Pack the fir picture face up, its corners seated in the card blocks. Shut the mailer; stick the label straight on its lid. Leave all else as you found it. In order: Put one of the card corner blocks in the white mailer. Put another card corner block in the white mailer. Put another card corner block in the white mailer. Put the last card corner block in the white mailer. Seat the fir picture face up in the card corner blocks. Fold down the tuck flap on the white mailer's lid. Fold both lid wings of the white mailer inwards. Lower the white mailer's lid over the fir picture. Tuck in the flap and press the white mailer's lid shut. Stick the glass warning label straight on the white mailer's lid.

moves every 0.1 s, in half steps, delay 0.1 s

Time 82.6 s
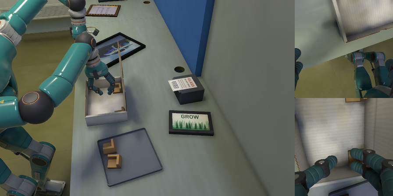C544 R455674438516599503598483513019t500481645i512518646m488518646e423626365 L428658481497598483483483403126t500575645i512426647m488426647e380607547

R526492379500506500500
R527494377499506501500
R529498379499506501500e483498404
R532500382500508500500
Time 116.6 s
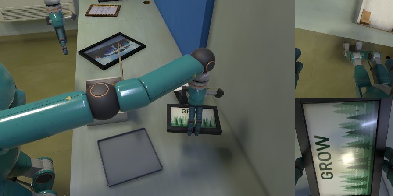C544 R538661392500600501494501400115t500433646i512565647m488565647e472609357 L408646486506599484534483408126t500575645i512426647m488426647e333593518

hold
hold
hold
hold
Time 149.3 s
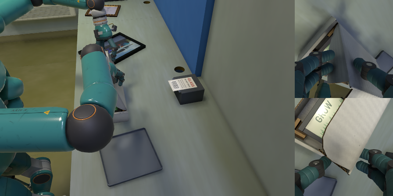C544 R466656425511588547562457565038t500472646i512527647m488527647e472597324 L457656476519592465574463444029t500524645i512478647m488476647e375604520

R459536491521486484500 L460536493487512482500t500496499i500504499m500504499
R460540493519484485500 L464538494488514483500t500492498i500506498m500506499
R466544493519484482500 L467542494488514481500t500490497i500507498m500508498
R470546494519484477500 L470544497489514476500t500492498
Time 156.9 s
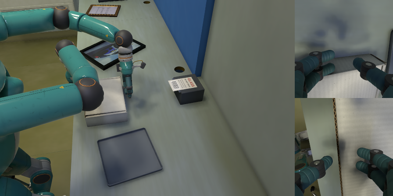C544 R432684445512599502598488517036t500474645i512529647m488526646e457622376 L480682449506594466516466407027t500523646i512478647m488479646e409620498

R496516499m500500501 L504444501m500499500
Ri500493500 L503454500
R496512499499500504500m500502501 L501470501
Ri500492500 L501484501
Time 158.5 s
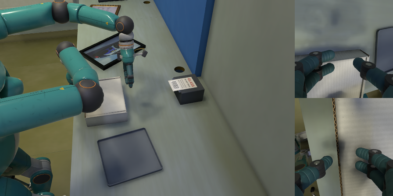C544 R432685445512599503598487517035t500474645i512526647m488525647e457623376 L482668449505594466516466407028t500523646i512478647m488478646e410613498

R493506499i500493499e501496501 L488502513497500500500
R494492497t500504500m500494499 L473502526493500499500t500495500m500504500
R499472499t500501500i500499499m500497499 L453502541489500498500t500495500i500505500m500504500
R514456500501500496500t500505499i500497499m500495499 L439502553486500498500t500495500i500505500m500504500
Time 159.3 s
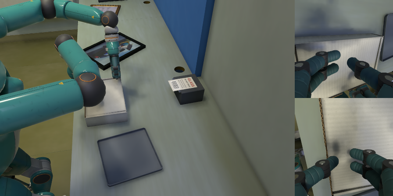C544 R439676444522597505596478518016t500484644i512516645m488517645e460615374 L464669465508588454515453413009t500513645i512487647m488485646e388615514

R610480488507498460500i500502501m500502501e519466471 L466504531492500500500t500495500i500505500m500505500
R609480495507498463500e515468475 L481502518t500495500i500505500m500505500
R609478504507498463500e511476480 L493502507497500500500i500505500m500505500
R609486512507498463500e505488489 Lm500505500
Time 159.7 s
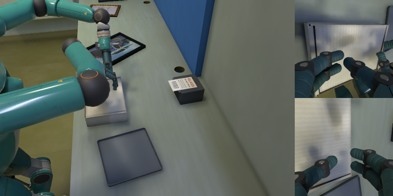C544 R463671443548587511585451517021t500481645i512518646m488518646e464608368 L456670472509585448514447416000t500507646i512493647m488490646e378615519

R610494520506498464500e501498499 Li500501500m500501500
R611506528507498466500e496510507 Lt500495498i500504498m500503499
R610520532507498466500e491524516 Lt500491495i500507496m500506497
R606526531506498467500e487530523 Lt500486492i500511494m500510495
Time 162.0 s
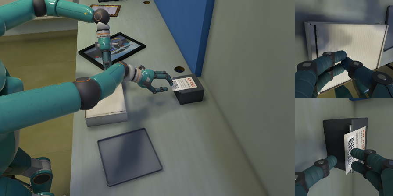C544 R523681458584550520549414512022t500480645i512519646m488519647e454624380 L456670472509585448514447417000t500504645i512496646m488494646e378615519

R510502504
hold
hold
hold
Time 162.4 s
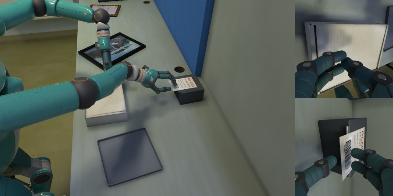C544 R525682459584550520549413511022t500480645i512519646m488519647e452625382 L456670472509585448514447417000t500504645i512496646m488494646e378615519

Rt500504500i500497500m500496500
Rt500505500i500496500m500495500
Rt500505500
Rt500505500i500496500m500495500
Rt500505500i500496500m500495500
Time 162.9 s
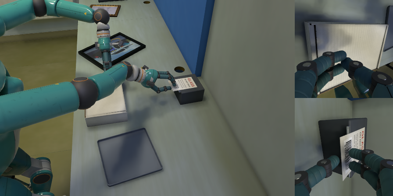C544 R525682459584550520549413511013t500485645i512515646m488515647e452625382 L456670472509585447514447417000t500504645i512496646m488494646e378615519

Rt500505500i500496500m500495500
Rt500505500i500496500m500495500
Rt500505500i500496500m500495500
Rt500505500i500496500m500495500
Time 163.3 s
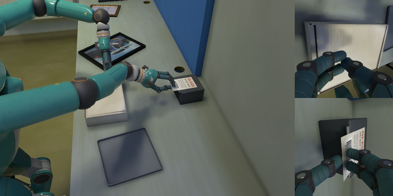C544 R525682459584550520549413511003t500490646i512511646m488510647e452625382 L456670472509585447514447417000t500504645i512496646m488494646e378615519

Ri500496500m500499500
Rt500502499i500499500m500497499 L500500500
Rt500505497i500497498m500495497
R501500499t500507496i500496498m500493497
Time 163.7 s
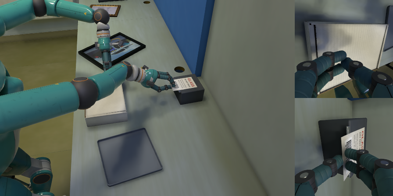C544 R525682459584550520549413511000t500492646i512509647m488509647e452625382 L456670472509585447514447417000t500504645i512496646m488494646e378615519

R503492500
R506484503
R511470502
R516456504t500505498
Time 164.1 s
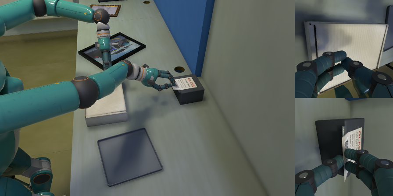C544 R526680459584550520549413512000t500493645i512508646m488508647e452624382 L456670472509585447514447417000t500504645i512496646m488494646e378615519

R517446505e511462497
R517440505500498500500
R511434505500498503500
R503430503500500506500i500496498
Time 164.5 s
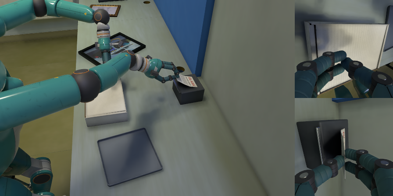C544 R530667460584550521549414512000t500494645i512508646m488507646e455617381 L456670472509585447514447417000t500504645i512496646m488494646e378615519

R482434502496500513500
R459440503494502524500
R436452501493502534500
R418466497490500543500e504452496
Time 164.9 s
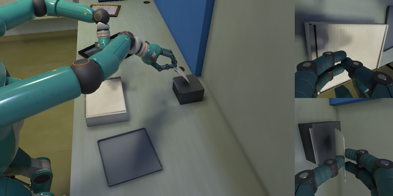C544 R524653461577562518560421514000t500494645i512508646m488507646e458607379 L456670472509585447514447417000t500504645i512496646m488494646e378615519

R411478490490502546500e503460494
R409488486489502544500e501474493
R407504479489502541500e505488491
R406510478493502537500e509496484
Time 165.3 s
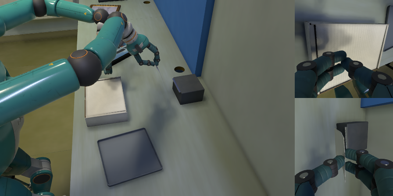C544 R503650458553584512582446519000t500494645i512508646m488507646e459599377 L456670472509585447514447417000t500504645i512496646m488494646e378615519

R404518476495502528500e512504481
R406522475496504519500e513506480
R405522479499504504500
R407518482501504487500
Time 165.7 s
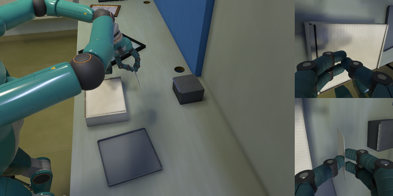C544 R482654453538592509590461519000t500494645i512508646m488507646e462599373 L456670472509585447514447417000t500504645i512496646m488494646e378615519

R409510489505502472500
R411508493507502460500
R415506494508502453500e470490546
R419508496510502452500e458490559
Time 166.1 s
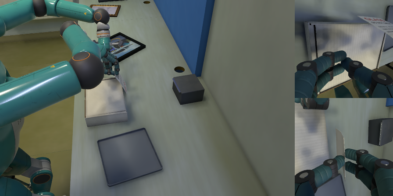C544 R463656450558580512579440516000t500494645i512508646m488507646e461599374 L456670472509585447514447417000t500504645i512496646m488494646e378615519

R426508497510502454500e447482568
R435512494509502459500e437474573
R454510493505502469500e442478558
R470508494502502480500e460490537
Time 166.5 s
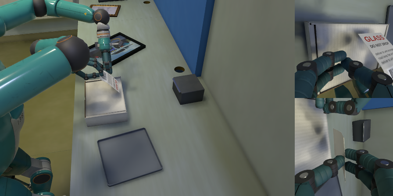C544 R448658448581556516555417510000t500494645i512508646m488507646e450595388 L456670472509585447514447417000t500504645i512496646m488494646e378615519

R487504496503500491500e481496518
R496504499500500497500
hold
hold
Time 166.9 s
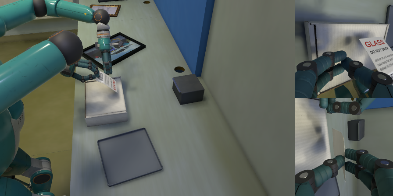C544 R446658448585550516549413509000t500494645i512508646m488507646e444593393 L456670472509585447514447417000t500504645i512496646m488494646e378616519

R501506501
R503514500e494496503
R501526499e485492510 L500502497
R497536500e486506512 L503502491
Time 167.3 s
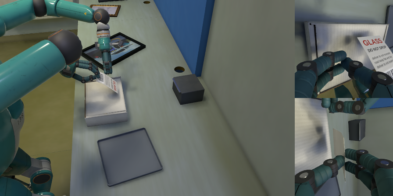C544 R446660448585550516549413509000t500494645i512508646m488507646e444593394 L456670472509585448514447417000t500504645i512496646m488494646e378615519

R494544500e493524510 L508510477
R494542500500500503500e496528507 L514510464
R490536499 L517512456
R486530498500500506500 L517512453
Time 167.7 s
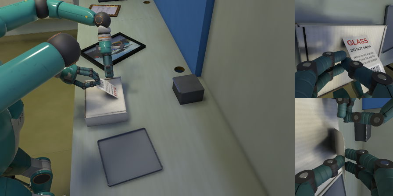C544 R445669448585551515550414509000t500494645i512508646m488507646e441597396 L458671466509585448514447417000t500504645i512496646m488494646e380617518

R483530495499500510500 L514518453
R484526496498500514500 L511518456e525506488
R486524498496500519500 L507520457e522506488
R490522499495500523500 L504522460
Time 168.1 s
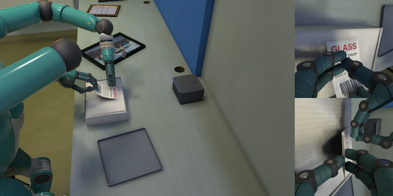C544 R442675447581556515555417510000t500494645i512508646m488507646e442601396 L461675457509585448514447417000t500504645i512496646m488494646e386619515

R494516500496498521500 L502524469
R499512499498500514500 L501526479
R499504499499500507500 L498524490
L497526497
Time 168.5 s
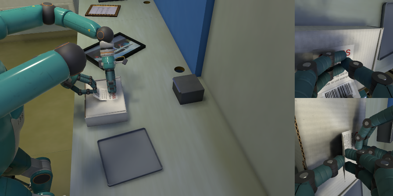C544 R440679447572568513567427512000t500494645i512508646m488507646e445603393 L461681450509585448515447417000t500504645i512496646m488494646e389622513

R500500500 L497520500
L497516500
Li500501500
L499514499
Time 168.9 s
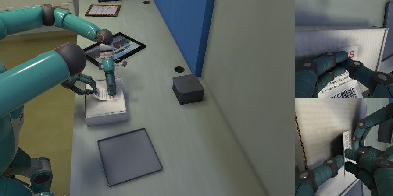C544 R440679447572568513567427512000t500494645i512508646m488507646e445603393 L461683450510585448514447417000t500505645i512498645m488497645e389624512

hold
Lt500497499i500499501
Rt500503499m500496499
Rt500501500i500499500m500499500
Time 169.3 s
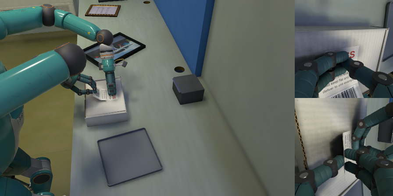C544 R440679447572568513567427512000t500494645i512508646m488507646e445603393 L461683450510585448514447417000t500505645i512499645m488498645e389624512

Rt500499500i500501500m500501500 Lt500497499i500498501
Rt500498500i500503500m500502500 Lm500497501
Rt500497500i500504500m500504500 Lt500498499
Rt500495500i500505500m500505500
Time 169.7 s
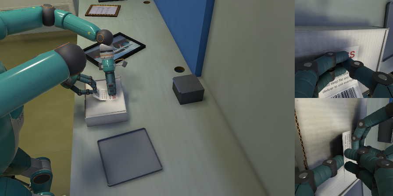C544 R440679447572568513567427512000t500492645i512509646m488508647e445603393 L461683450510585448514447417000t500506645i512499645m488498644e389624512

Rt500492500m500505500
Rt500492500i500503501m500504500
Rt500493500
Li500497501
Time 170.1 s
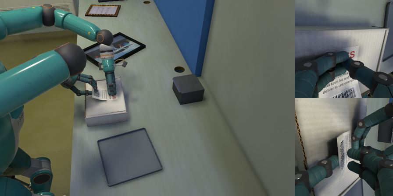C544 R440679447572568513567427512012t500484645i512514646m488513647e445603393 L461683450510585448514447417000t500506645i512499645m488498644e389624512

hold
hold
R500498500 L499514499t500498499
R499496499t500501501
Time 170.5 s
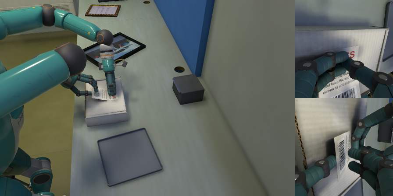C544 R440679447572568513567427512016t500481645i512514647m488514647e445603393 L461683450510585448514447417000t500506645i512499644m488497644e389624512

R496496499 Lt500499499
R490496499500500503500t500502500 L499514499
R486496498t500502500
R479496496t500503499e492494506 Li500496502
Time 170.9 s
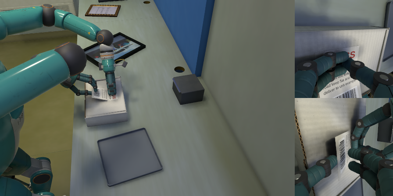C544 R440678447572569513567427512015t500482646i512514647m488514647e445602393 L461683450510585448514447417000t500506645i512499644m488498644e389624512

R472496495499500504500e490494507
R467494494499500504500e489496509
R466498495t500502499
R472498498500500503500
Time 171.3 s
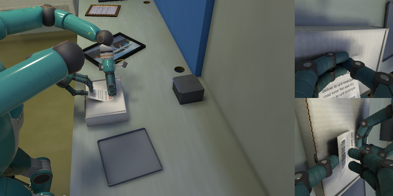C544 R435677445570570513569428512013t500484646i512514647m488514647e444602394 L461683450510585447514447417000t500507645i512499644m488499644e389624512

R480498498t500501499
R493500499499500501500t500499500 Lt500499499
R499500499t500499500
Li500495502
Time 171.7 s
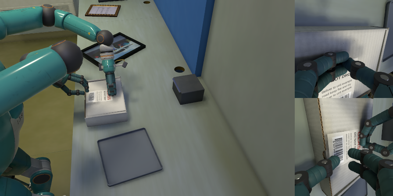C544 R431677445569571513570429513012t500485645i512514647m488514647e443602395 L461683450510585447514447417000t500507644i512499644m488499644e389624512

hold
hold
R504500490500500503500 L497512503501500501500
R509498476499500507500 L497512503501500499500
R516496457498500514500 L499510501
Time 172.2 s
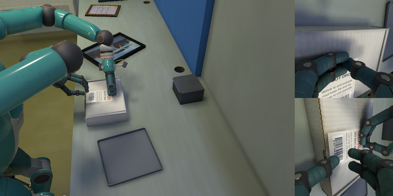C544 R431677444569571513570430513013t500485645i512514647m488514647e443602395 L461684450510585448514447417000t500507644i512499644m488499643e389624512

R521496446498500517500 L499510501501500496500
R528502444498500511500e548486449 L497508503501500496500
R532508451499500507500e537488455 L497508503501500496500
R533514459499500504500 L497506503501500496500
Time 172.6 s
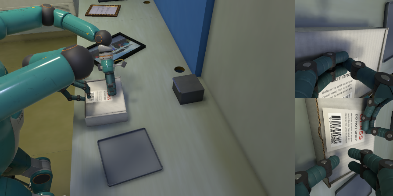C544 R435677433562578512577437514013t500485645i512514647m488514647e453600385 L461683450512585448512447416000t500507644i512499644m488499643e388624513

R530518468 L497506500501500496500
R519522480 L499504501501500496500
R510522493 L499504501500500494500
R504520498 L502504504501500496500
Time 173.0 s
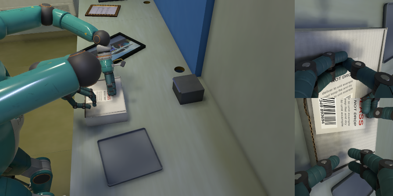C544 R441680426560579512578439514013t500485645i512514647m488514647e459600378 L461683450515585449510447416000t500507644i512497645m488499644e386623514

R501514501 L507504507i500498501
R501508501 L514504508501500499500
L520504508
L522504509i500499501
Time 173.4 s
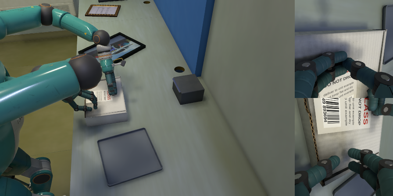C544 R442683426560579512578439514012t500486645i512514647m488514647e459602378 L462683451517585449509447415000t500507644i512497645m488498644e386623513

Rt500498501 L522504509
L517504508
L513504507
Rt500497502 Li500499501
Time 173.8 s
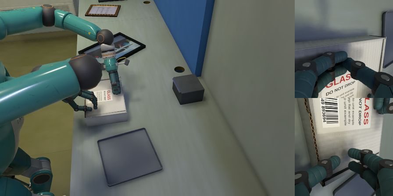C544 R442683426560579512578439514011t500486645i512514647m488514647e459602378 L466683452517584449509447415000t500507644i512497645m488498644e389624512

hold
hold
Rt500496502 L500504500499500501500m500497502
R503504500 L499504499499500504500
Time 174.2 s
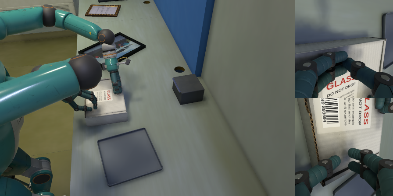C544 R442683426560579512578439514011t500486645i512514647m488514647e459602378 L467683452517584449509447415000t500507644i512497645m488498644e389624512

R503506500t500495501 L497506497500500508500i500500501
L493506496499500510500i500500501
R503508500 L489506495498500511500i500499500
Rt500494502 L486506495499500510500i500499500
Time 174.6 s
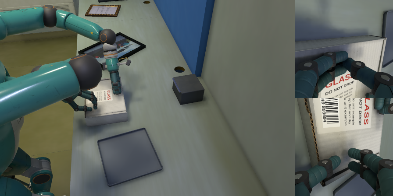C544 R442683426560579512578439514011t500486645i512514647m488514647e459602378 L466683452513585448512447416000t500507644i512498645m488498644e391624511

L479506494500500508500
Rt500493503 L469506493
Rt500492503 L457506490t500498500
Rt500491503 L451506487
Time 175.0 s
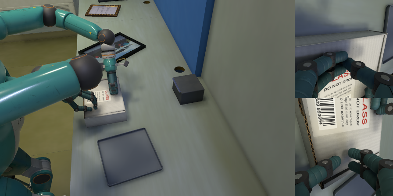C544 R442683426560579512578439514010t500487644i512514647m488514647e459603378 L462683451510585448514447416000t500507644i512498645m488497645e390624512

L450506486
Rt500490504 L450508486497502503500
R501506501 L457506493
Rt500489504 L459506494t500498499
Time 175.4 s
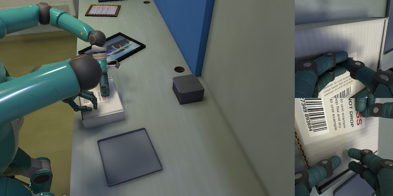C544 R442683426560579512578439514011t500487644i512514647m488514647e459603378 L453683448510585448514447416000t500507645i512498645m488497645e384623515

L460506493
L459504491
Rt500488504 L459504491
L462500494
